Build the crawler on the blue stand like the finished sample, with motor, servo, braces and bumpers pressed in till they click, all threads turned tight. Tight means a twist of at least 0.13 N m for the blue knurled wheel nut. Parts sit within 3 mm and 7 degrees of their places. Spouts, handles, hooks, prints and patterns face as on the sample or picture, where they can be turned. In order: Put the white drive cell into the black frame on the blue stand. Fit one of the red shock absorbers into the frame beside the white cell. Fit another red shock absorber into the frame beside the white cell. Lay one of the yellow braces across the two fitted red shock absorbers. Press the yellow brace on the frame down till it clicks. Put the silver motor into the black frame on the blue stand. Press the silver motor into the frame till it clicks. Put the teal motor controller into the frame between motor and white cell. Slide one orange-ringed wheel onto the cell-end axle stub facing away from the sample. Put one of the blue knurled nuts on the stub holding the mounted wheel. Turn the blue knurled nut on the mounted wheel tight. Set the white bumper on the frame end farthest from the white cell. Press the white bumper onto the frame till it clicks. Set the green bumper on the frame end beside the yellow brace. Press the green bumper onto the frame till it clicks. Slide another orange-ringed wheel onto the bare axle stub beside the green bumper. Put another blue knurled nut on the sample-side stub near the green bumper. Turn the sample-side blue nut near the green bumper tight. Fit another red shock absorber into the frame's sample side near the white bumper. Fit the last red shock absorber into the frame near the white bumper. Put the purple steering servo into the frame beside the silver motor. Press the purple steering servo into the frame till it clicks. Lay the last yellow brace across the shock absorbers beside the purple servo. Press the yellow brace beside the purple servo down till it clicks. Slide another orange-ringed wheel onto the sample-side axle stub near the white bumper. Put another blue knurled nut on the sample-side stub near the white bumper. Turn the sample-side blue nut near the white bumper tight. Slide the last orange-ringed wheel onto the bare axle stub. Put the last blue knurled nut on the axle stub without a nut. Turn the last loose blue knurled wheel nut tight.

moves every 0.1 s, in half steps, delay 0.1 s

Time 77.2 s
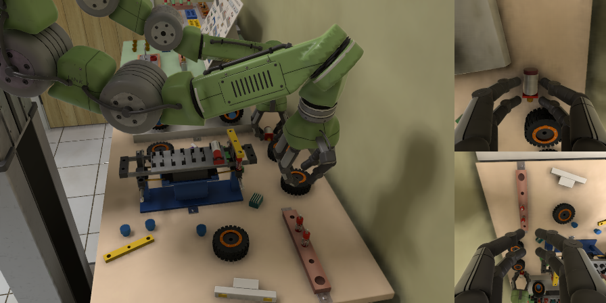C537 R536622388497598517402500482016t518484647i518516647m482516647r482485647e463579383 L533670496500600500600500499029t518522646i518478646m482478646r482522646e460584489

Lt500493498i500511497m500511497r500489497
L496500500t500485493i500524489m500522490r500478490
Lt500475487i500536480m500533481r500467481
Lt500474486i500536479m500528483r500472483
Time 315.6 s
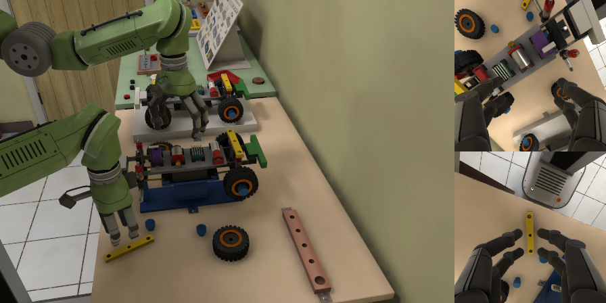C537 R444658383501600500447500585023t519480646i518519647m482520646r482481647e382593336 L472630445501600494404503529088t518552647i518448647m482448647r482552647e395581444

R498500500 L490506563504424504500
L487506561504424502500
L484506563504422502500
L482506563504424502500
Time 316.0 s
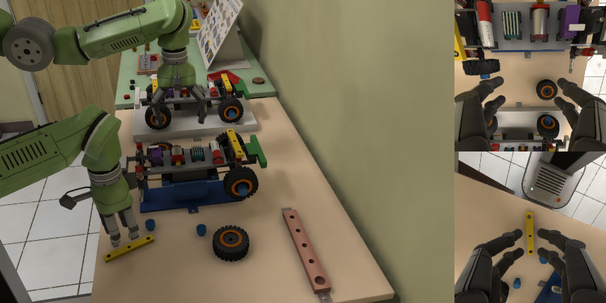C537 R444659383501600500447500585023t519480646i518519647m482520646r482481647e382593336 L470631459501600496404500472088t518552647i518448647m482448647r482552647e394579446

L480506565504426502500
L480506570504428502500e497500512
L477506580504432502500e501502514
L474508586504438502500e501500516
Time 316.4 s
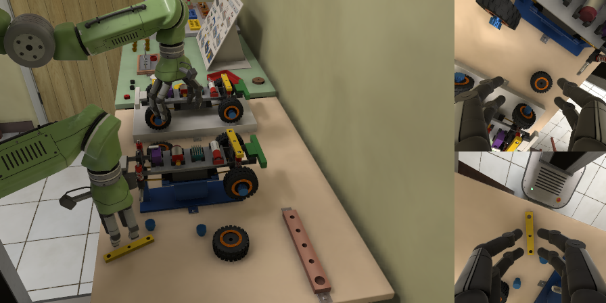C537 R444659384501600500447500585023t519480646i518519647m482520646r482481647e382594336 L465633477500600499436499423088t518552647i518448647m482448647r482552647e394578449

L474508586504454500500e502500518
Re500498500 L475508580502470500500e504506518
L480504563502484500500
L489502539
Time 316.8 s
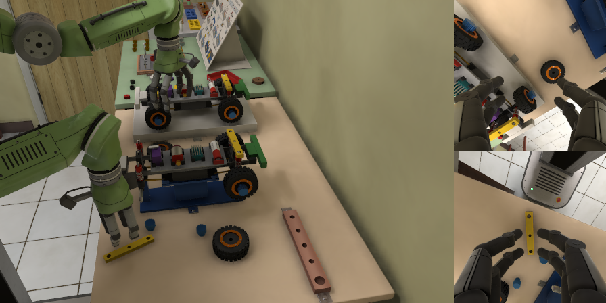C537 R444659384501600500447500585023t519480646i518519647m482520646r482481647e382593336 L461635491500600499453499412088t518552647i518448647m482448647r482552647e395579453

L494500518
hold
hold
hold
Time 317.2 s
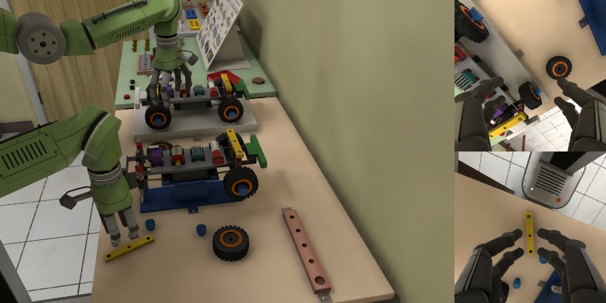C537 R444659384501600500447500585023t519480646i518519647m482520646r482481647e382593336 L460635494499600500453500412088t518552647i518448647m482448647r482552647e395579454

hold
hold
R496498498 L498500498
hold
hold
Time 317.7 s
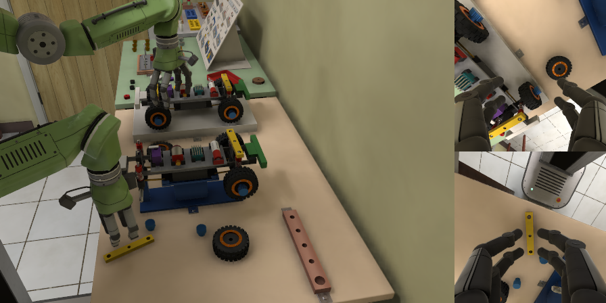C537 R444658383501600500447500585023t519480646i518519647m482520646r482481647e382593336 L460635494499600500453500412088t518552647i518448647m482448647r482552647e395579454

L498498498
hold
R498500498e502486502 Le498488500
R498506498e502488502
R498514498500500500500e502496502
R498528498500498500500e502508502
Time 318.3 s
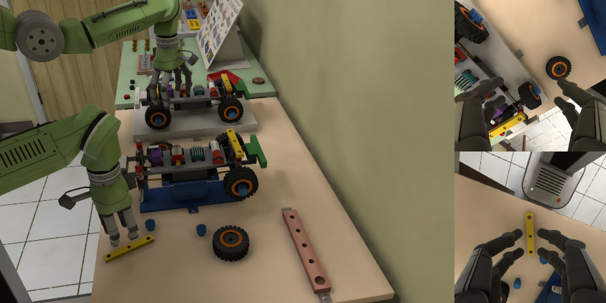C537 R444659383500600500447500585023t519480646i518519647m482520646r482481647e382592336 L461635494499600500453500412088t518552647i518448647m482448647r482552647e395577454

R498536498
R498540498500498500500
R498540498
R498530498
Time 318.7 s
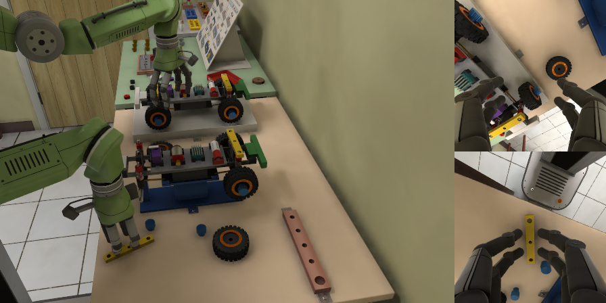C537 R444667383500600500446500584023t519480646i518519647m482520646r482481647e383594337 L461635494499600500453500412088t518552647i518448647m482448647r482552647e395578454

R498520500t500502500i500497500m500498500r500503500
Rt500504500i500495500m500496500r500505500
R498504500t500504500r500505500
Rt500504500i500495500m500496500r500505500
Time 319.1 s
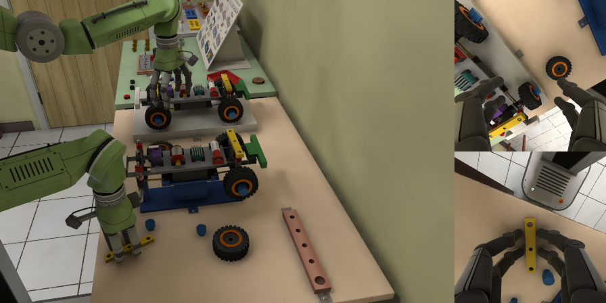C537 R444671383500600500446500584018t519483646i518517647m482518646r482483647e383594337 L461635494499600500453500412088t518552647i518448647m482448647r482552647e395578454

Rt500504500i500495500m500496500r500505500
Rt500499500i500499500m500496500r500506500
Rt500502499i500495498m500497499r500505498
Rt500508497i500488495m500489496r500512495
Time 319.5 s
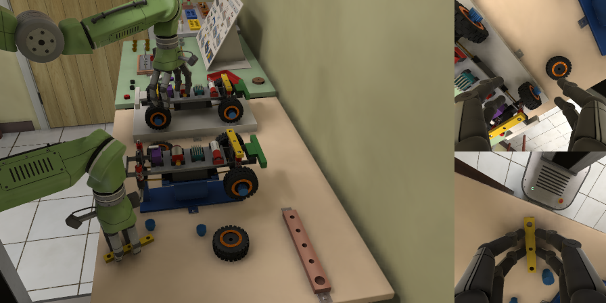C537 R444671383500600500446500584015t519484647i518515647m482516647r482486648e383594337 L460635494499600500453500412088t518552647i518448647m482448647r482552647e395578454

Rt500514495i500482492m500482492r500518491
Rt500514494i500481491m500481491r500519490
Rr500519491
R498498498
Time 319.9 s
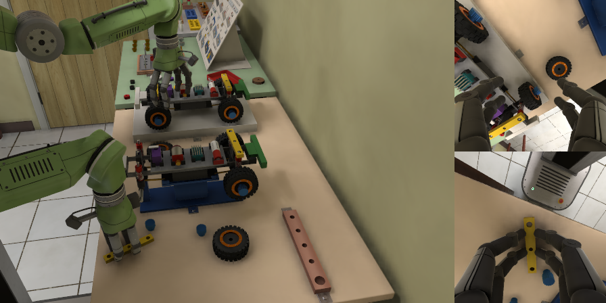C537 R444671383500600500446500584011t519486646i518514646m482515646r482487646e383594337 L461635494499600500453500412088t518552647i518448647m482448647r482552647e395578454

R498486498t500512495
R498468500500502500500
R500442502500510500500
R500422502500520500500
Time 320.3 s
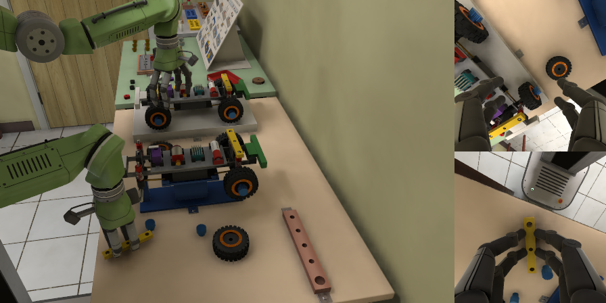C537 R444665383500600500448500586011t519486646i518514646m482515646r482487646e383593337 L461635494499600500453500412088t518552647i518448647m482448647r482552647e395578454

R499412506500540500500
R499412512500558502500
R501420516500570502500
R500428522500574502500
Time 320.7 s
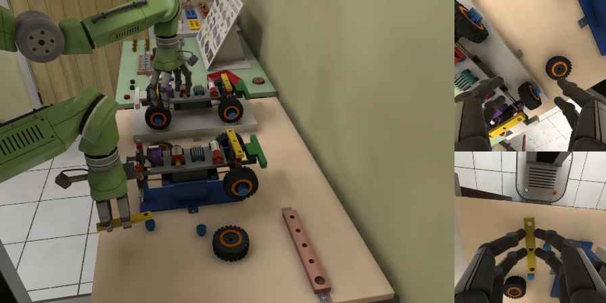C537 R444647385500600500484500599011t519486646i518514646m482515646r482487646e384587337 L460635494499600500453500412088t518552647i518448647m482448647r482552647e395578454

R502434528500576500500
R503438536500576500500e526474518
R504444545500576500500e532476525 Le500498500
R505452553500574500500
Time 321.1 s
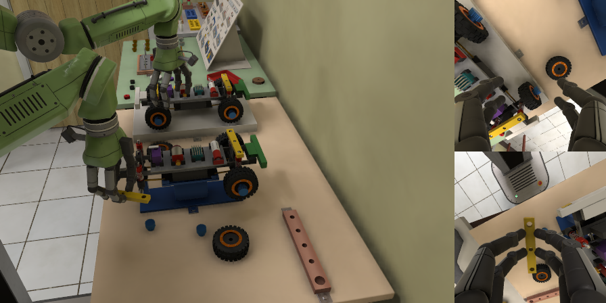C537 R445633393500600500538500592011t519486646i518514646m482515646r482487646e389581341 L460635494499600500453500412088t518552647i518448647m482448647r482552647e395577454

R505464559500576502500
R504472565500576502500e539488540
R504480569500576500500e536496543
R506486571502574498500e536498547
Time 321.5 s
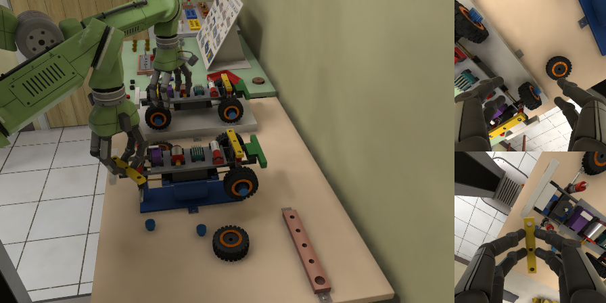C537 R446627407499600499581501558011t519486646i518514646m482515646r482487646e398577349 L461635494499600500453500412088t518552647i518448647m482448647r482552647e395578454

R507490579502568498500e537494553
R507496581502560500500
R506504569502540500500
R504512549502520500500
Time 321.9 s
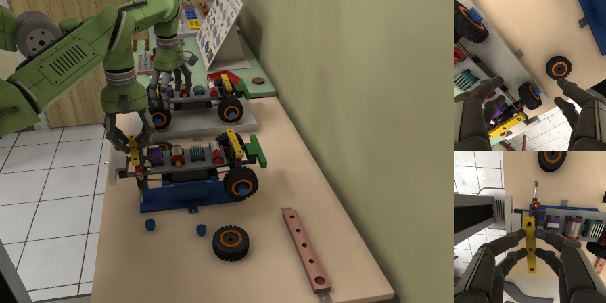C537 R448627423499600499598501520011t519486646i518514646m482515646r482487646e405575361 L461635494499600500453500412088t518552647i518448647m482448647r482552647e395578454

R500512524502508498500
R499510508
R498506500
hold
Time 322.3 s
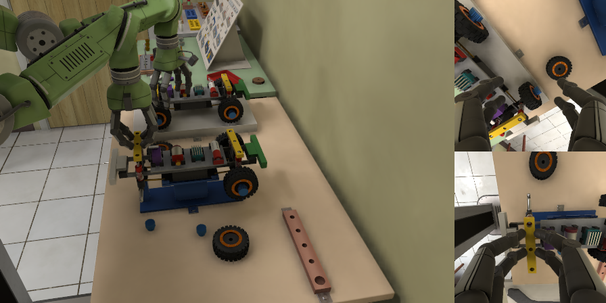C537 R448629427500600500599500517011t519486646i518514646m482515646r482487646e406576363 L460635494499600500453500412088t518552647i518448647m482448647r482552647e395578454

hold
hold
hold
hold
hold
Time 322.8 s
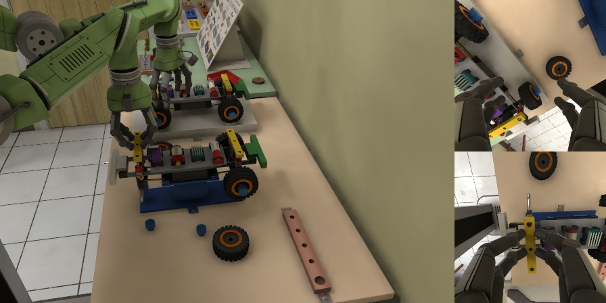C537 R448629427500600500599500517011t519486646i518514646m482515646r482487646e406576363 L460635494499600500453500412088t518552647i518448647m482448647r482552647e395578454

hold
hold
R498500496
hold
hold
R498498498
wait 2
R498500498
R498502498500502500500
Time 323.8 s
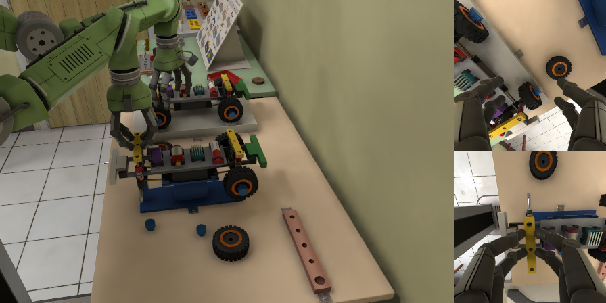C537 R448629427500600500599500517011t519486646i518514646m482515646r482487646e406576363 L460635494499600500453500412088t518552647i518448647m482448647r482552647e395578454

R498506498
R496508498500502500500
hold
R498504498
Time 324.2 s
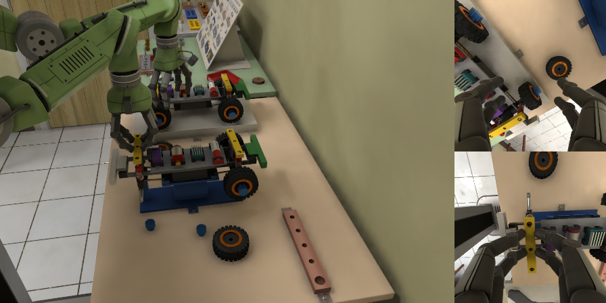C537 R448631427500600500599500515011t519486646i518514646m482515646r482487646e406577363 L461635494499600500453500412088t518552647i518448647m482448647r482552647e395578454

R498504498m500481492r500518493
R498506498
hold
hold
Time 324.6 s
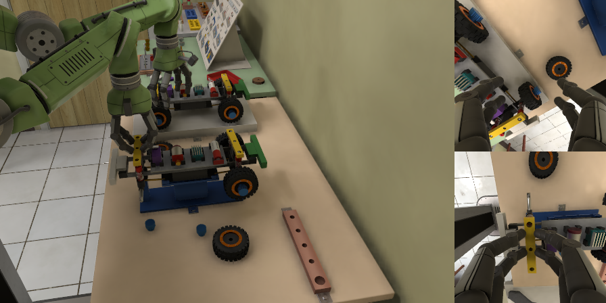C537 R448632427500600500599500515011t519486646i518513646m482514646r482487647e406577363 L460635494499600500453500412088t518552647i518448647m482448647r482552647e395578454

hold
R498502498
R498504498t500509496i500486494m500486494r500514494
R498504498t500503498i500495498m500495498r500505498
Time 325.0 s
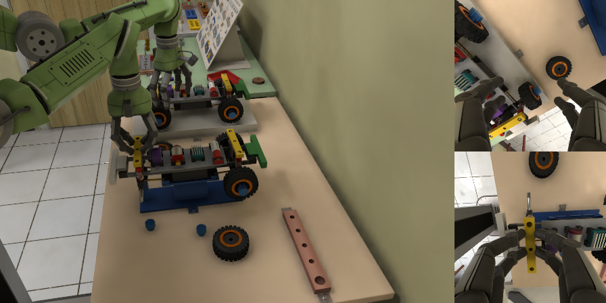C537 R448633427500600500599500515011t519486646i518514646m482514646r482487647e406577363 L460635494499600500453500412088t518552647i518448647m482448647r482552647e395578454

Rt500499500i500501500m500501500r500499500
Rt500499500m500501500r500499500
Rt500498500i500502500m500502500r500498500
hold
